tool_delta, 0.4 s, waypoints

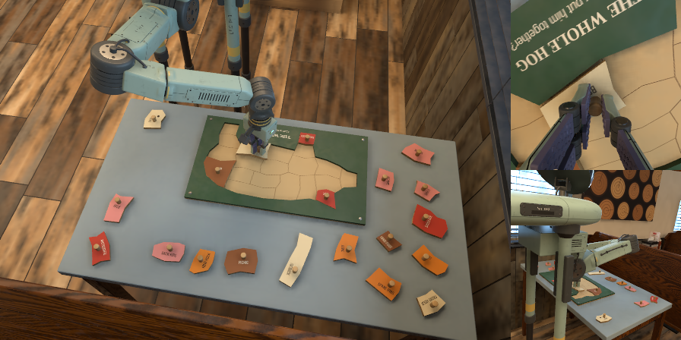R 17 1032 697, 0 100 0, 78 0 -62, 12. Base. Camera 1069, 0 86 51, 100 0 0

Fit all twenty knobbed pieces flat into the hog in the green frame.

R500500499500500500515 B500500500
